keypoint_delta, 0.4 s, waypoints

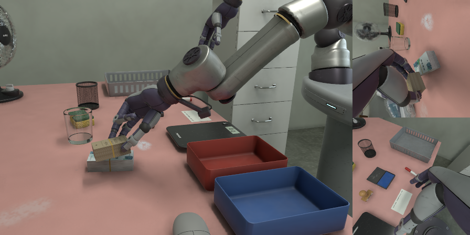R 113 118 1088, -23 88 -41, -33 33 89, 106, tips 16 -12 136, 28 115 137, 5 116 138, -18 116 134. L -123 287 656, -58 70 -42, 52 -8 -85, 40, tips 17 -22 137, 25 -77 138, 6 -80 138, -11 -27 71. Camera 373, 0 33 94, 100 -1 0

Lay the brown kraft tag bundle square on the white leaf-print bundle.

R500500500 L520512516450492547483484532t501483496i499511497m500509497r500500500
